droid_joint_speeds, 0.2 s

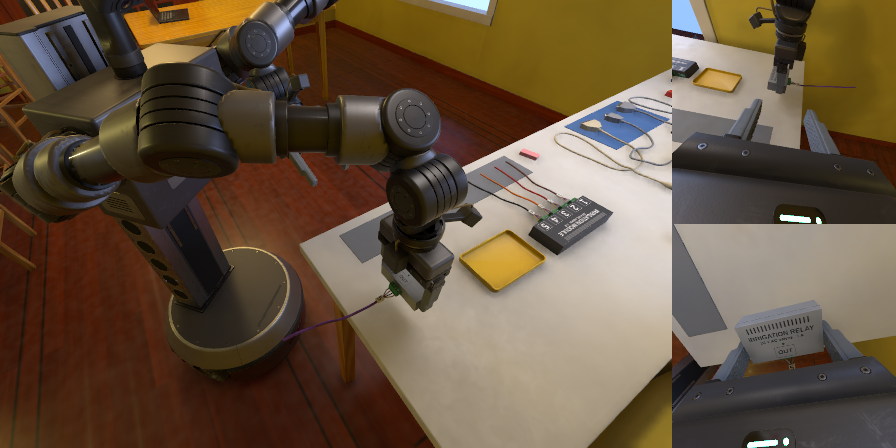R joints 118 1 -140 53 -64 52 -89, 670 -174 90, -1 3 -100, 78 -63 -3, 90. L joints 124 6 -97 132 -70 -42 1, 491 -57 201, 75 -52 -41, -59 -80 -8, 60. Torso joints 543. Camera 680 -495 556, -26 64 -72, 94 33 -5

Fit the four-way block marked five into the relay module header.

[-0.14, -0.11, -0.04, -0.26, -0.17, 0.01, -0.96, 0.27, -0.01, 0.00, -0.01, -0.01, 0.00, -0.01, -0.01, 0.46, 0.003]
